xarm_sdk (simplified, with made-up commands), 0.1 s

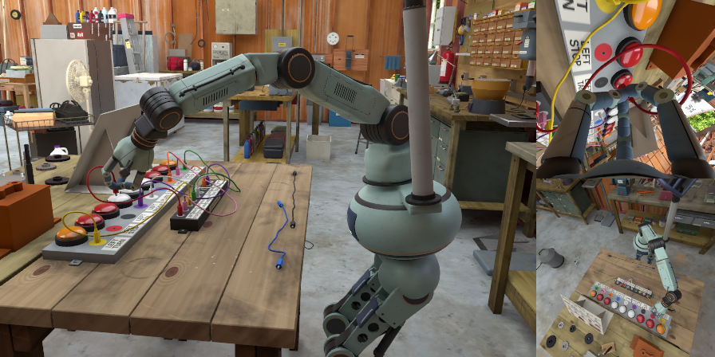R 668 327 140, 56 -24 -79, 74 -28 61, 1, tips 0 -4 140, 10 2 143, -11 2 143. Base. Camera 200 1369 464, 9 -96 -27, -100 -9 1
arm.set_servo_cartesian([668.1, 327.3, 139.7, 142.1, 1.1, 68.1])
arm.set_gripper_position(5)
arm.move_thumb(0.0, -4.5, 140.2)
arm.move_index(9.9, 1.7, 143.4)
arm.move_middle(-10.7, 1.6, 143.4)
base.move(0.0, 0.0, 0.0)

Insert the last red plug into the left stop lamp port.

arm.set_servo_cartesian([673.9, 331.6, 86.5, 139.0, 0.6, 68.5])
arm.set_gripper_position(122)
arm.move_thumb(0.0, 10.7, 129.0)
arm.move_index(-19.2, -11.3, 118.3)
arm.move_middle(19.8, -9.8, 118.9)
